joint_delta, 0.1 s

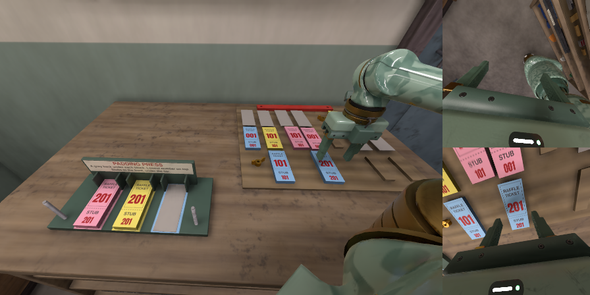R joints 100 118 -75 131 139 -118 94, 277 -492 67, 0 0 -100, -65 -76 0, 62. L joints -32 76 64 139 147 -137 90, 320 403 58, 0 0 -100, 0 -100 0, 110. Torso joints 195. Base. Head -37 41. Camera 200 -50 385, 60 -45 -66, -60 -80 0

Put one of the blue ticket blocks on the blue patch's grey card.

R502502487505483511498500 B500500500
